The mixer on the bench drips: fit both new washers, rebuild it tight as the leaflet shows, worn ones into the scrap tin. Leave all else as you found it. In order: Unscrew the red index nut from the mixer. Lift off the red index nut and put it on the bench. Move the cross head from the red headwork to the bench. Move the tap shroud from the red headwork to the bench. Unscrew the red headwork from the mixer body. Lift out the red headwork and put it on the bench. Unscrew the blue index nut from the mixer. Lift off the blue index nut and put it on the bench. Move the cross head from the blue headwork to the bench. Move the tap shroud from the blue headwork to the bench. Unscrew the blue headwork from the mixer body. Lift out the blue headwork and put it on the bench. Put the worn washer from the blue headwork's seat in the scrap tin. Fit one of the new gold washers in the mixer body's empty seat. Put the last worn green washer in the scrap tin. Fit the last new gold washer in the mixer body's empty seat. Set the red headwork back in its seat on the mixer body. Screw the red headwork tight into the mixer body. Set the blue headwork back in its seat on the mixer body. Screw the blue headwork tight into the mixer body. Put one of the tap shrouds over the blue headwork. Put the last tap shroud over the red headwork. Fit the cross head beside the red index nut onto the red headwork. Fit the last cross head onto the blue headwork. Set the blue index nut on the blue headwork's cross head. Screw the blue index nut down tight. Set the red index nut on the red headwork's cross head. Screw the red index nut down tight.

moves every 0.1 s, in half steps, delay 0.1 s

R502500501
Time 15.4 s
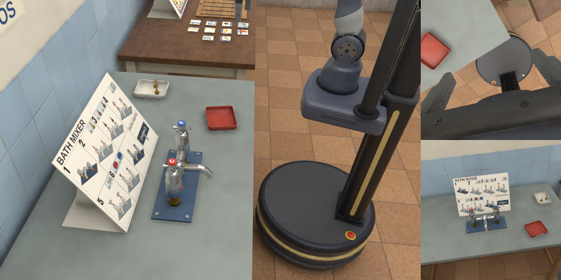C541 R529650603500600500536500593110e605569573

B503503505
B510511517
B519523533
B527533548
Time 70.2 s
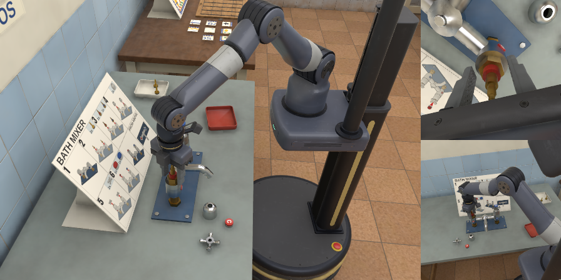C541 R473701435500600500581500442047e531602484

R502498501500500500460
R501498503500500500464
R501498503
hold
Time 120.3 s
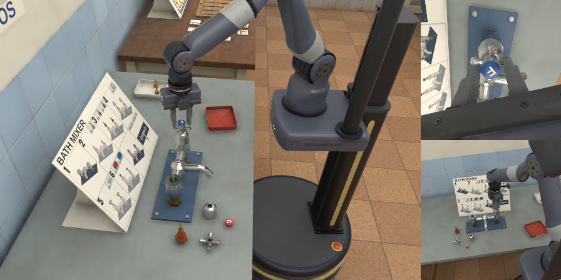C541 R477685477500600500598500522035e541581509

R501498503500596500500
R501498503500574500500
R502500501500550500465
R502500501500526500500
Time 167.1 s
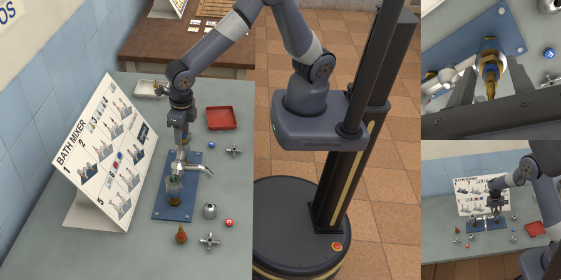C541 R477700477500600500553500585045e535585506

R501498503499616502500
R502500501499614502500
R502498501497610501500
R502498501498602499500
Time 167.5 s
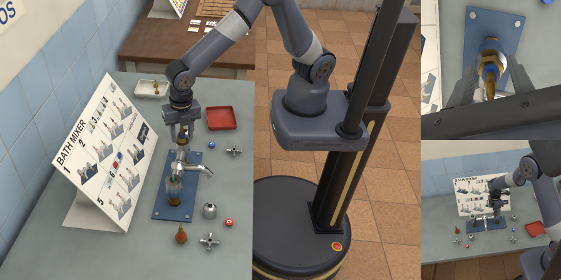C541 R477700477500600500598500517045e535585506

R501498503500580500500
R501500503500556500460
R502500501500530500460
R502498501500510500460
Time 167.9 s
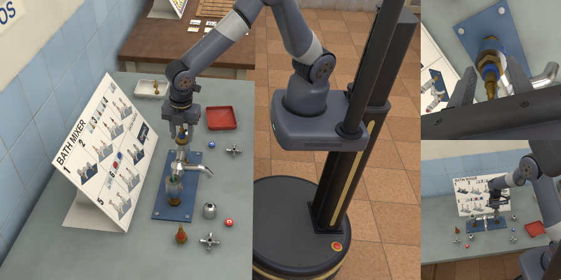C541 R477700478500600500596500473035e535585506

R502498501500500500465
hold
hold
R501498503500494500500
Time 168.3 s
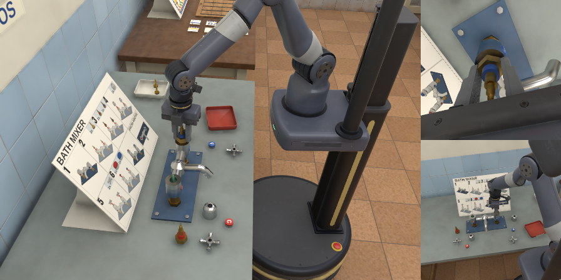C541 R477700477500600500596500473029e535586506

R501498503500468500500
R501498503500438500500
R501498503500410500500
R501498503500394500500
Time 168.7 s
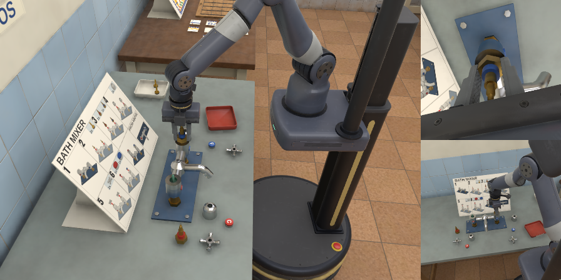C541 R477700477500600500599500514029e535585506

R501498503500386500500
R501498503500384500500
R501498503500384500500
R501498503500384500500
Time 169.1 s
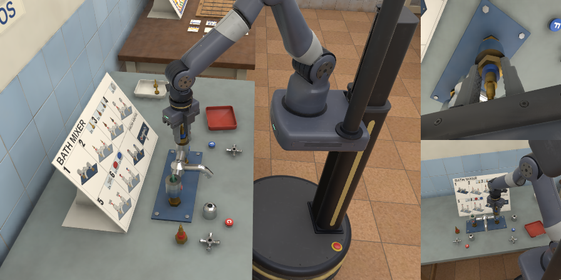C541 R478700477500600500554500584029e535585506

R501498503500384500500
R501498503500384500500
R501498503500382500500
R501498503500384500500
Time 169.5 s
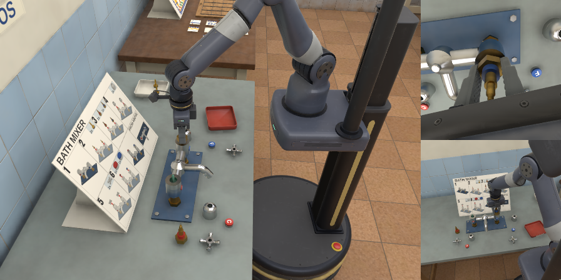C541 R478700478500600500470500596029e535585506

R502496501500384500500
R502496501500382500500
R502494501500384500500
R502492501500384500500
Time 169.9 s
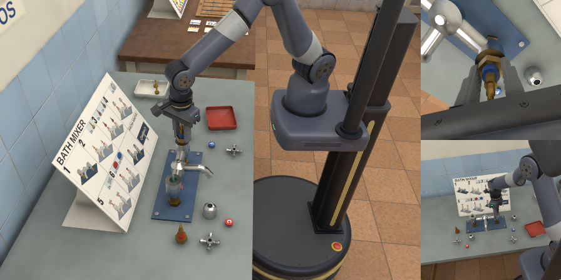C541 R477699478501600500413500550029e535585506

R502490501500384500500
R502488501500384500500
R502488501500382500500
R502488501499386502500
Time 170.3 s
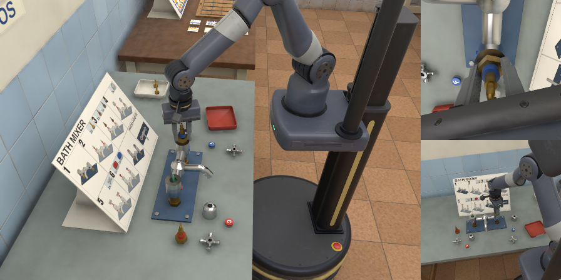C541 R477699478501600500406501466029e535585506

R502488501499402502500
R503496504500420500500
R503498504500454500500
hold
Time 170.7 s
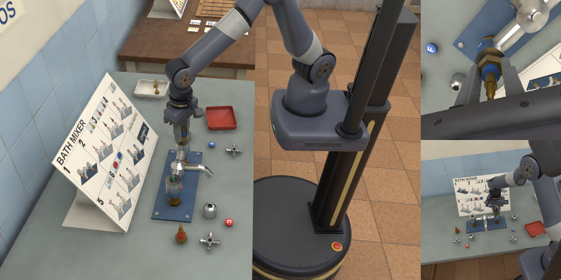C541 R477698477500600500448500415029e536585506

hold
hold
R501478503
R504456502500506500500
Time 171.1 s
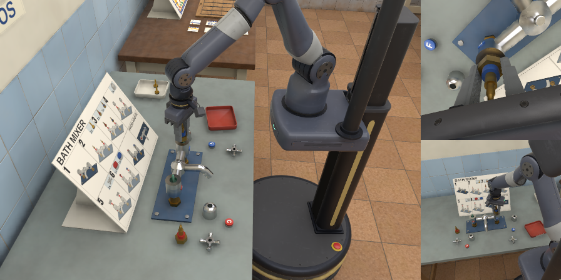C541 R477697478500600500450500414029e537584507

R508442502500534500500
R516446504500564500500
R535462507500582500500
R553486510500592500500
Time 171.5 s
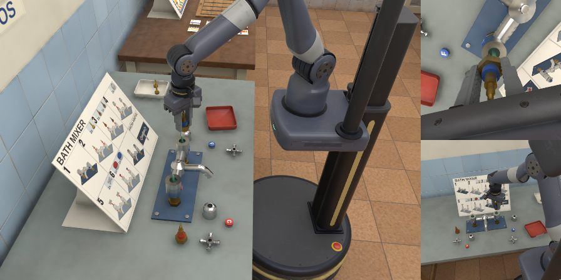C541 R481686478500600500420500441029e544579510

R564516511500604500500
R562540510498610499500
R558556510499612497500
R552560509499612497500
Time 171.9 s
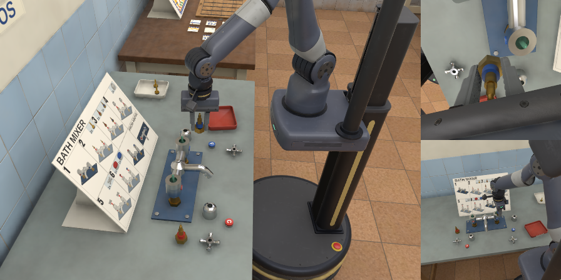C541 R494694480500600500401500516029e548577510

R544566507500612500500
R539570507500614500500
R533572506498612499500
R527574505498610499500
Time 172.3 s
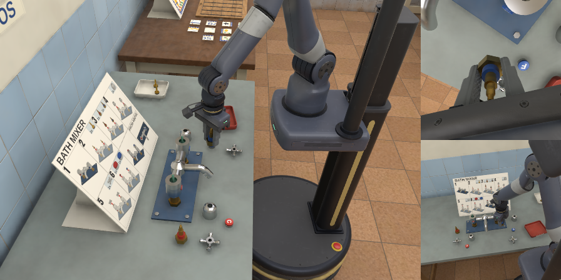C541 R503709481500600500446500584029e544580506

R519570503500602500500
R510562503500588500500
R505548503499556502500
R503534504499526502500
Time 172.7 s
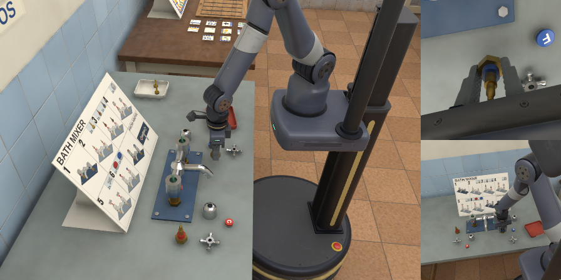C541 R505722481501600500503500600029e537586501

R502522501500508500500
R502516501
R502508501
R501502503
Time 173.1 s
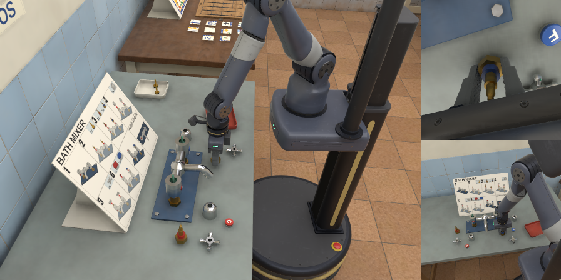C541 R505727481500600500509500600029e533590498

hold
hold
R501502503500500500516
hold
hold
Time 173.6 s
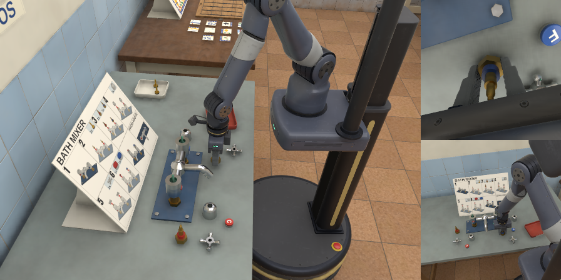C541 R505727481500600500509500600035e533590498

hold
R502486501
R502466501
R501446503
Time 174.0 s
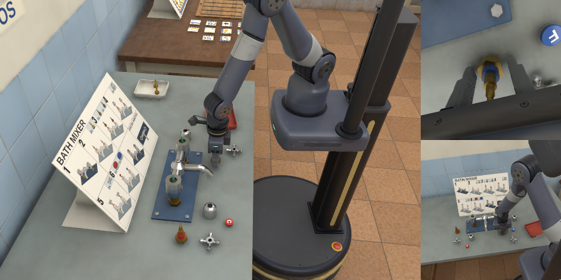C541 R505725481500600500509500600045e535588500

R501428503
R497420501500500500477
R489420499
R468422497
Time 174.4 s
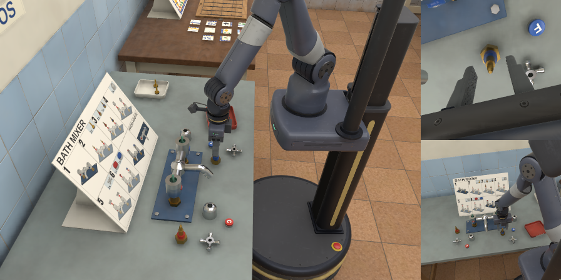C541 R505710481500600500509500600035e545579506

R444426495
R423436491
R413450490
R415470489
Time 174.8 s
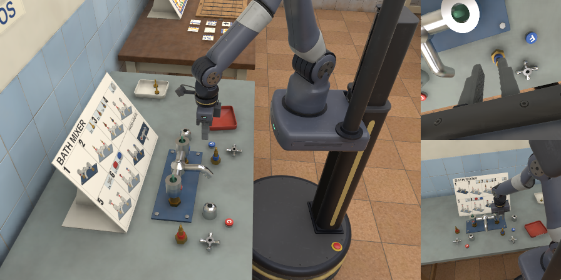C541 R494696480500600500509500600022e546578509

R428492491
R454514494
R479530498
R495534502
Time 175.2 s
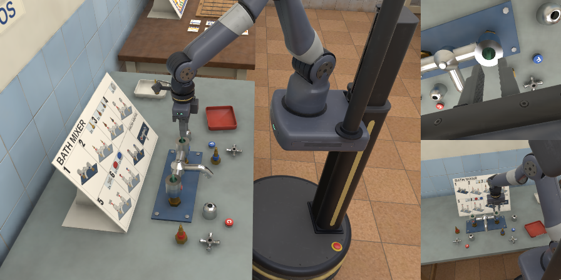C541 R478695477501600500509500600022e537584507

R501528503
R502516501
R502508501
hold
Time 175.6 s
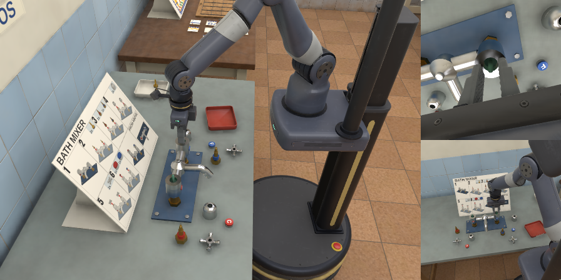C541 R477700477500600500509500600022e535586506

hold
R501498503499500502478
hold
R504498502500500500500
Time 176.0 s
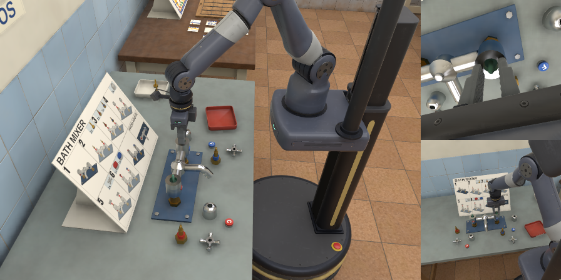C541 R477701477500600500509500600020e535586506

R504498502
hold
hold
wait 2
R501478503
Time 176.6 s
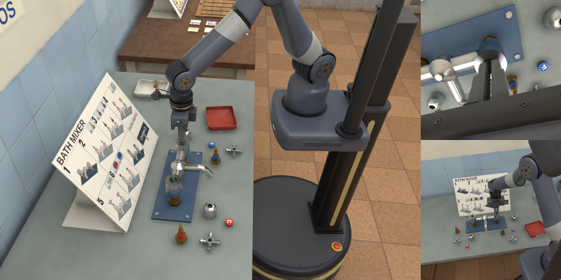C541 R478700478500600500509500600005e535586506

R503458504
R506448514
R513450532
R527462561500502500500
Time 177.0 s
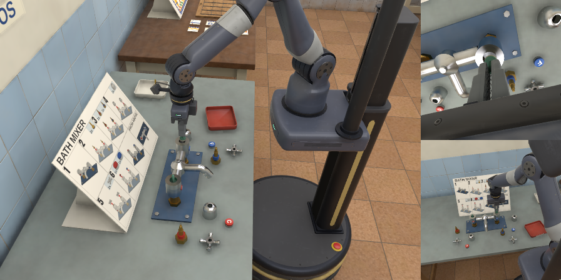C541 R478693479500600500509500600005e539583508

R539478586
R545492600500502500500
R545504603
R545512603501502498500
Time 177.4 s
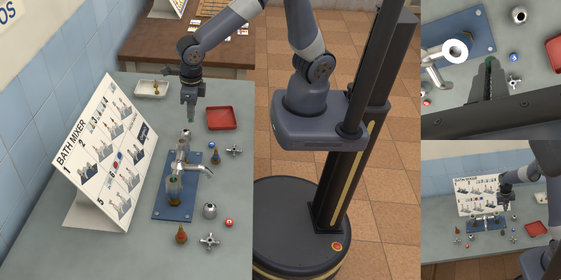C541 R486688497500600499511501599005e549574520

R545516605
R544518602502502501500
R544522602502502501500
R543526599
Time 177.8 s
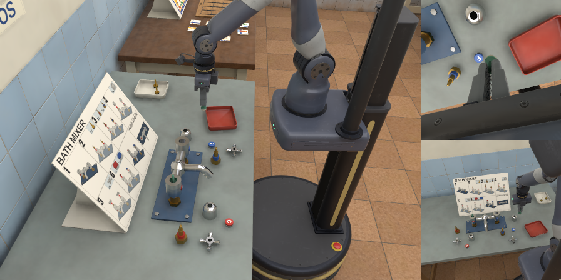C541 R496692519500600499512501599005e555572528

R541530598503502499500
R538534592
R534536581500502500500
R526534559500502500500
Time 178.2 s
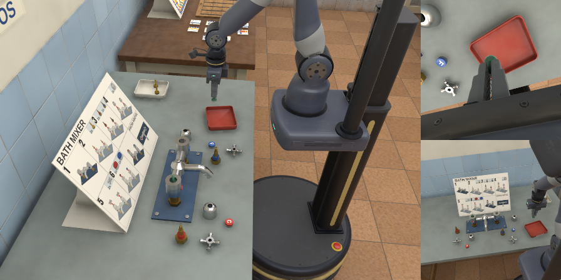C541 R504698537500600500513500599005e555571533

R515528535
R507516517
R502506505
hold
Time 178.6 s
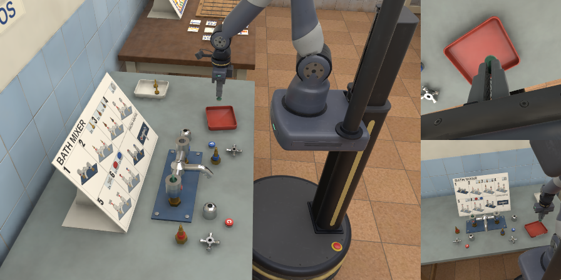C541 R508704546500600499514501599005e552573537

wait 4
R500500500
hold
hold
hold
R505520498
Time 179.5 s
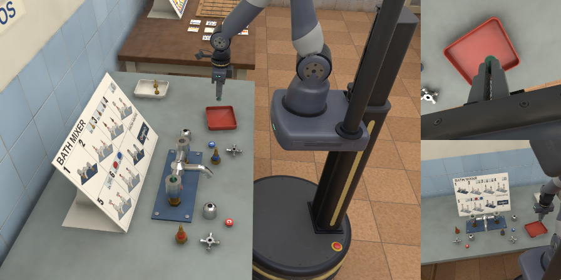C541 R508704546500600500514500599005e552573537

R511544497
R513562496
R513566498
R507554499
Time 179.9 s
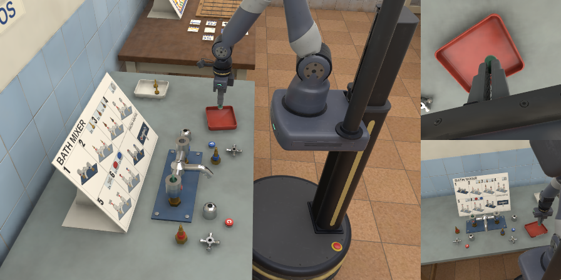C541 R510714545500600500514500599005e544576539

R503538499
R502524501
R502516501
R500508500
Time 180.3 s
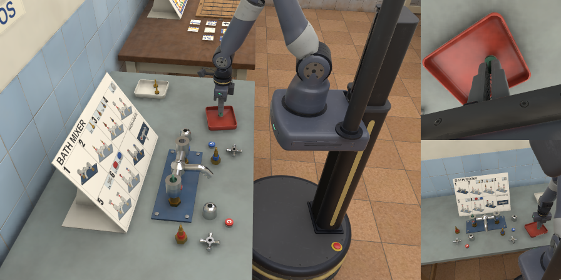C541 R511722545500600500514500599005e534582540

hold
hold
R500504500500500500517
hold
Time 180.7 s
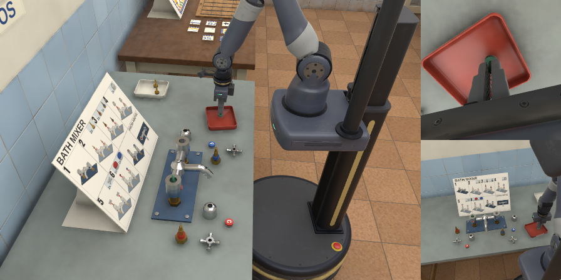C541 R511722545500600500514500599007e534582540

hold
hold
R502486501
R502464501
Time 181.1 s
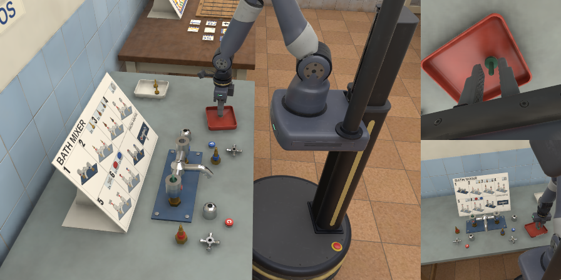C541 R510722545500600500514500599022e535582540

R492448507500508500500
R474444516500522500500
R447450529500532500500
R424462542500540500500
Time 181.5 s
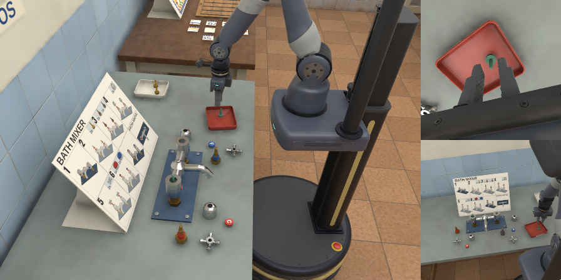C541 R505711548500600500527500596022e543577540

R409474549500544500500
R405484552500546500500
R406492550500544500500
R405496552500544500500
